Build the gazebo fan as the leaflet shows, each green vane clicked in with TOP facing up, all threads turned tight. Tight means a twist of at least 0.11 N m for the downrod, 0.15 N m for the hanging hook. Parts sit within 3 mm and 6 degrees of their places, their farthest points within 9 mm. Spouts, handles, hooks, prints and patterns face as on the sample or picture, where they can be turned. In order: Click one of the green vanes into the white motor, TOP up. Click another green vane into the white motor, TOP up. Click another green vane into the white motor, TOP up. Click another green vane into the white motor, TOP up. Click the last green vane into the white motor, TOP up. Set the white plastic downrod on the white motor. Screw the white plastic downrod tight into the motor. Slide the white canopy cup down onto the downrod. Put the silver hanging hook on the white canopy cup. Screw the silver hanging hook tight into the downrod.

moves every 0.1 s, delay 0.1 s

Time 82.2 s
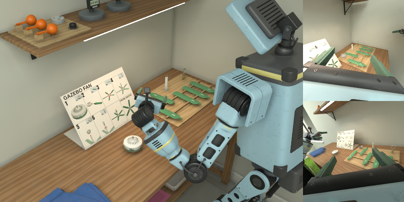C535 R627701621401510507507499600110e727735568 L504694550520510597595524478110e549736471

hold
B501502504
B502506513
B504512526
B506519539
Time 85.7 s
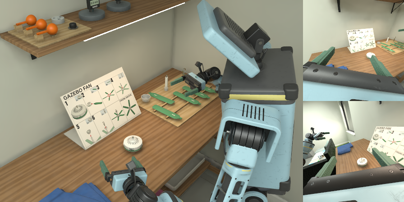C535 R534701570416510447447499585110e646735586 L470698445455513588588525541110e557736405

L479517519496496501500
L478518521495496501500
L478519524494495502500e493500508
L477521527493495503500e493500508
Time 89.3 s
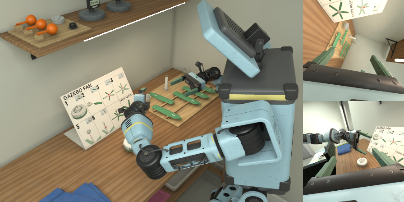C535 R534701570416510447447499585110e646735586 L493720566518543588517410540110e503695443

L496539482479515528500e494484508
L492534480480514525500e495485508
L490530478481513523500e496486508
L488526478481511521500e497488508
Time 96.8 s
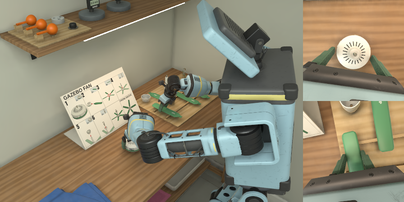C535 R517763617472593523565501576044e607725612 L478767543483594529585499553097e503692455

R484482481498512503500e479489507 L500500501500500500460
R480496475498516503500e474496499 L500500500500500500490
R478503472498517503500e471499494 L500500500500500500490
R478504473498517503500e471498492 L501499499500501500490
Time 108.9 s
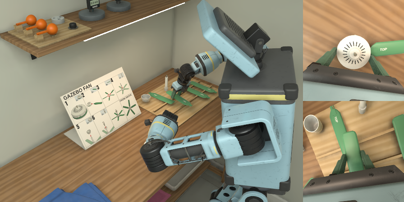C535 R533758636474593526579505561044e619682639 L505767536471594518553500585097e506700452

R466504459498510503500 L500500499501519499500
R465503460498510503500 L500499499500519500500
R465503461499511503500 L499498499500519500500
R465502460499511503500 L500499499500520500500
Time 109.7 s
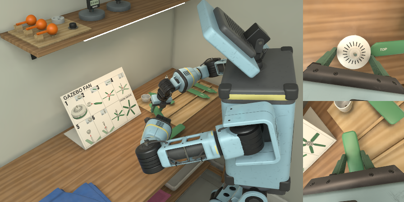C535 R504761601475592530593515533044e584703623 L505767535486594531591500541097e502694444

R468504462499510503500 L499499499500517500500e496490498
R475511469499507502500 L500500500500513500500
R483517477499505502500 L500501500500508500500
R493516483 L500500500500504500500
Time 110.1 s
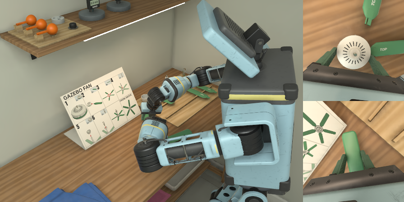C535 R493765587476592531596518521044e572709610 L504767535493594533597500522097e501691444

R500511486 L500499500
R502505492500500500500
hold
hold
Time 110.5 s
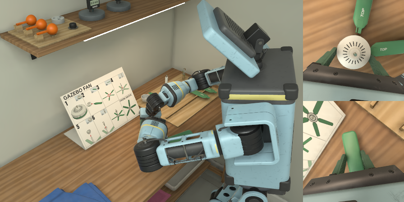C535 R493768584475592531596519521044e571711608 L504767535493594533598500521097e501691444

R501500499
R501499498499500499500
R501499497
R500499497
R501500497
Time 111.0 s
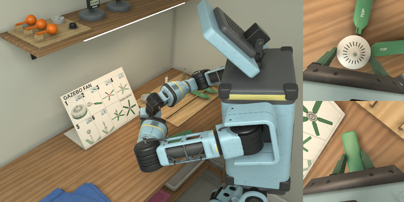C535 R493768583476592531596518520044e571711607 L504767535493594533598500521097e501691444

R501500497
R501500496
R501500494
hold
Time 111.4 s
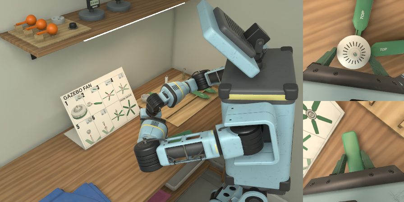C535 R494768582476592531596518520044e571711607 L504767534493594533598500522097e501691444

L500499501501500500500
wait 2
R500500500
R499500503
R499500507
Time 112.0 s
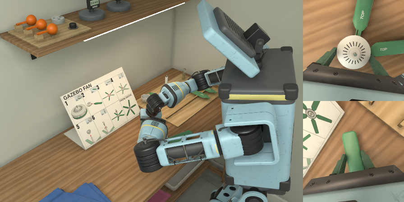C535 R494768582476592531596518520044e571711607 L504767535493594533598500522097e501691444

R499500508
R499500504
hold
R500500498
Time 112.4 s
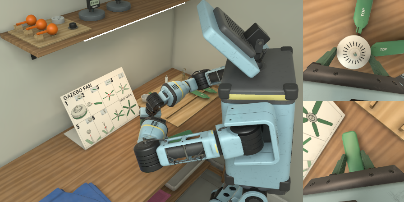C535 R493768584476592531596518520044e571711608 L504767535493594533598500522097e501691444

R501500498
hold
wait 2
R500500499
R500500498501500499500
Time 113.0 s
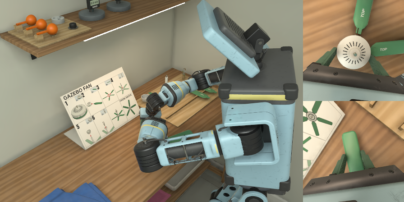C535 R493768583476592531596518520044e571711608 L504767535493594533598500522097e501691444

R500500497
R500500496
R501500496
R502500495
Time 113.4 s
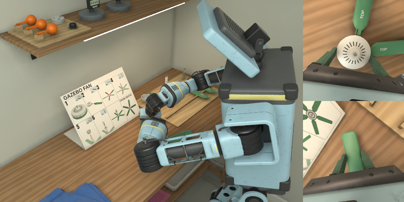C535 R493768582477592532596517521044e570711607 L504767535493594533598500522097e501691444

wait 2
R500500500
hold
R500500499
R501500496
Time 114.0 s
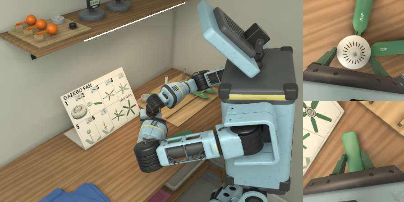C535 R494768581477592531596517521044e570711606 L504767535493594533598500522097e501691444

R501500493
R502500490
R502500488
R503500486
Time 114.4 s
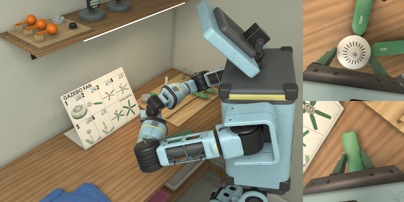C535 R494768578477592532596517520044e569712605 L504767534493594533598500522097e501691443

R503500483
R503501484498499500500
hold
R500500493
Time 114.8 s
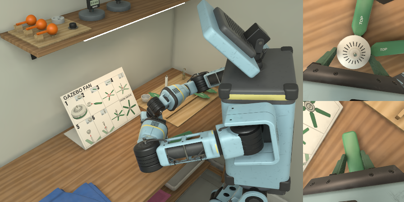C535 R495768576477591534597517520044e569713604 L505767533493595531598500521097e501691443

R499500500
R498499505
R498499507
hold
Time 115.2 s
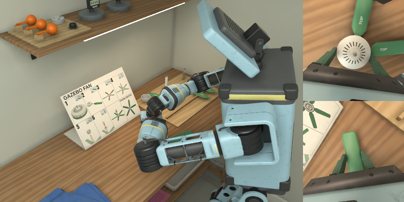C535 R494768578477592532596517520044e570712605 L504767535493594533598500522097e501691444

hold
hold
hold
R500500500500500500514 L500501499500500500513
hold
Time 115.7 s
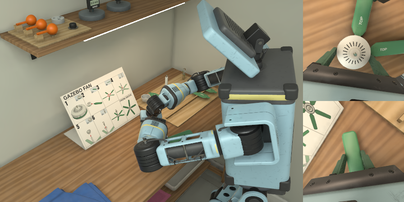C535 R494768579477592532596517520044e570712605 L504767535493594534598500522097e501691444

hold
L501500499
R500498500
R500491500 L500497500500497500500
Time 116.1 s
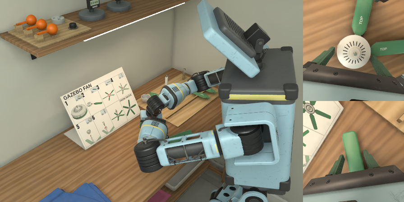C535 R494768578477592532596517520058e570712605 L504767535493594534598500522110e501691443

R501481501 L500494501500493500500
R507473510500498500500 L500492501500488500500
R516471521500496499500 L501494501500485500500
R525480533501494498500e526483534 L501497501499482500500
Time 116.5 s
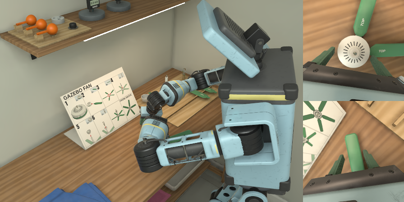C535 R496759581476592531596517522058e573708611 L504765535488594532594500534110e501692444

R531492541501492498503 L501499501499481500500
R535499544501491498500 L501499501500481500500
R535499544501491498500 L501499501500480500500
R535499544501492497500 L500500500500480500500e503504509
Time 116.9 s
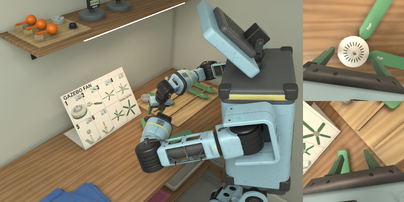C535 R510756599475592530593514534061e590701626 L505764535480594528581500559110e503695447

R535499545501492497500 L500500501500481500500
R535500545501491498500 L500500501500481500500
R535499545501491498500 L501501501500480500500
R535499545501492498500 L500501501499480500500
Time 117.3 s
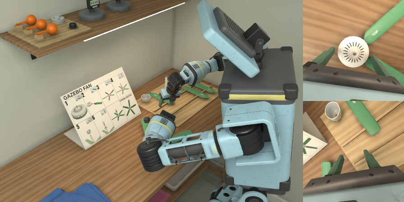C535 R525755618474592528588510546061e609690636 L505764536473594521560499580110e505697451

R535499544501492498503 L500501501499481500500
R535499544501491498500 L500501501500481501500
R534498544501491498500 L500501500500481501500
R535498545501492498500 L501503501500482500500
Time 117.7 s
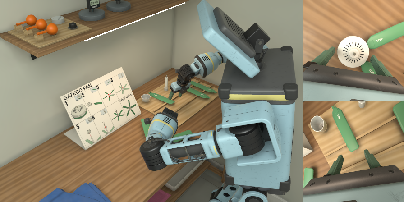C535 R539755637474593527582507558064e626676639 L505765536468594512534500594110e507701455

R535499545501492498500 L501505501500483500500
R535499545501492497500 L500506501500487500500
R535498544501491498500 L500506500500492500500
R533499541501492498500 L500504500500496500500
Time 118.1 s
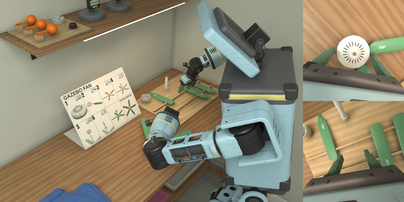C535 R554754656474593525574503567064e637664638 L505767536466594505513500599110e510704459

R530499537501493498500
R522499529501494499500
R515499520501496499500
R508500509
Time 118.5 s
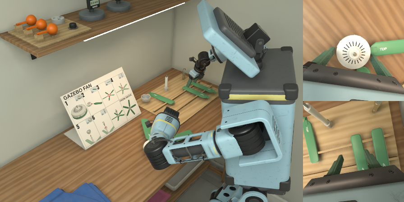C535 R565754671473593524567500574064e640659637 L505767536466594504511500599110e510704459

hold
R500500500
hold
R500501500
R500508500
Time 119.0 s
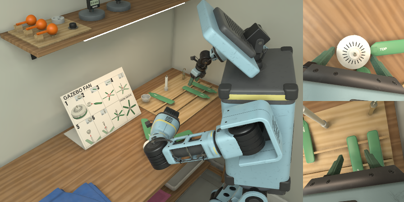C535 R567754672474593524566500575064e641659637 L505767536466594504511500599110e510704459

R500516500500500500496 L500500500499499500500
R500525500
R500531500501500501500
R501527500
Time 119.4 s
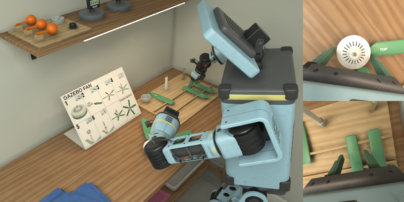C535 R567762672473593524566500575060e638664638 L505767536466594503510500600110e510704460

R501518499
R500508500
R500503500
hold
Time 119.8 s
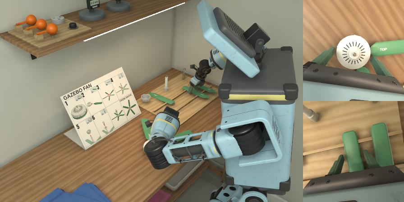C535 R567768672473593525566500575060e636667638 L505767536466594503510500600110e510704460

R500500500500500500460 L500500500500500500460
R500500500500500500460 L500500500500500500460
R500500500500500500460 L500500500500500500460
R500500500500500500460 L500500500500500500460
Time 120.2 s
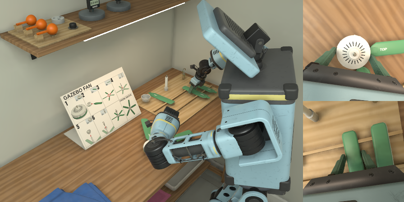C535 R567769672473593525566500575045e636667638 L505767536466594503510500600097e510704460

R500500500500500500490 L500500500500500500490
R500500500500500500490 L500500500500500500490
R500500500500500500490 L500500500500500500490
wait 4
R500492500 L500499500500503500500
R498483499 L500499499500506500500
R493474492499502500500 L500498499501510500500
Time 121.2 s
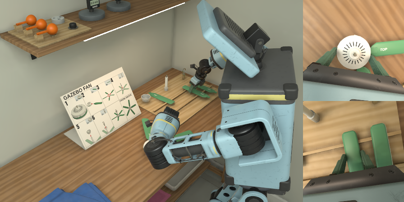C535 R566765672473593525566500575044e637665638 L505767536466594504514501599097e510703459

R486473483499504501500 L500498499501514500500
R476482473499506501500 L500498499500516500500
R468495464499507501500 L500499499500517500500
R464502460499508502500 L500499500500518500500
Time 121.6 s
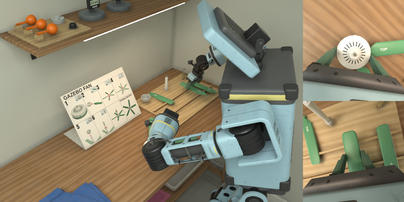C535 R557758661474593525572502569044e636665639 L505767536468594512536500593097e508701455

R464503460499508502500 L499499499500518500500e493491490
R464502460499508502500e475525502 L500499499500518500500
R465503460499509502500 L500500499501517500500
R464502460499508502500 L499500499501517500500
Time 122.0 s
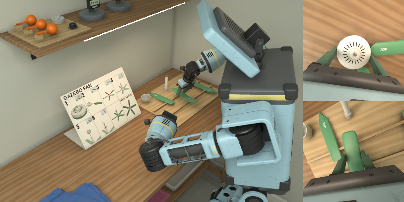C535 R542758644474592527580505559044e626676639 L505767536473594520560500580097e505698451

R465503459499508502500 L500499499500518500500
R464502460499508502500 L500499499500518500500
R465502460499509502500 L500499499500517500500
R465502460499509502500 L499499499500517500500
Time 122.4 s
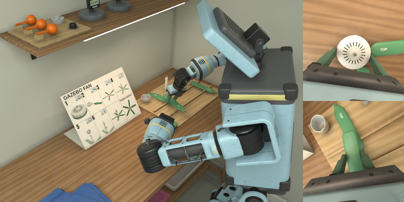C535 R527760627475592529587509548044e611689636 L505767535479594527579500562097e503696447

R465502460499508502500 L499499499500517500500
R465502460499508502500e458522482 L499499499501518500500e496490495
R465502460499508502500 L499499499501518500500
R465502460499508502500 L499500499500516500500
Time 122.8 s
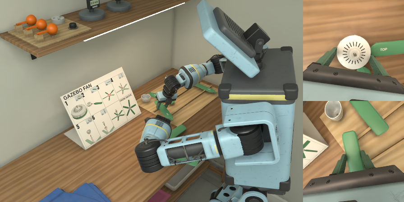C535 R512760609475592530592512537044e593700628 L504767535486594532592500538097e502692445

R466503459499508502500 L500501499500514499500
R466502461500508503500 L500500500500511500500
R467503462499508502500 L500500500500507500500
R474511468499506502500 L501500500500504500500
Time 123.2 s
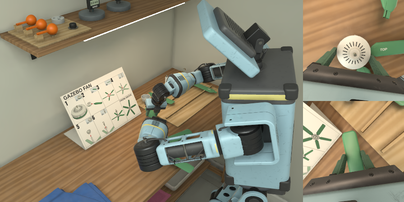C535 R497761592477592532596516525044e576707615 L504767535492594533597500523097e501690444

R483517476500504501500 L500500500
R493516483500502501500
R499510487
R502506493
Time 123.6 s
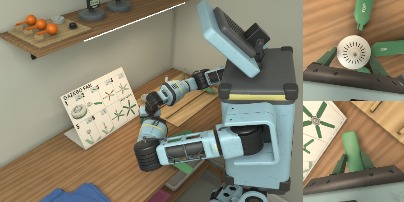C535 R493767584477592533596517521044e571711607 L504767535492594533598501521097e501690444

R501502497
hold
hold
R500500499500501500500
hold
